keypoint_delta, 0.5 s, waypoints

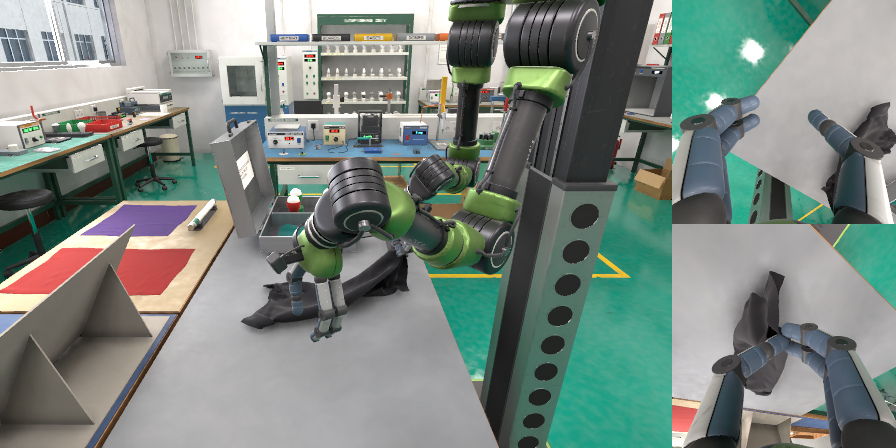R 175 496 996, -12 98 -14, 60 -4 -80, 0, tips 0 -3 141, 12 6 144, -12 7 145. L -43 382 530, -13 99 -4, -58 -4 81, 54, tips 0 36 146, 12 -35 147, -12 -35 147. Base. Camera 634, 0 39 92, 100 1 0

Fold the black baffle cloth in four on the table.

R569582505522503513522503513t500517490i500485493m500484492 L500500500498500503503500496t500500500i500500500m500500500 B500500500
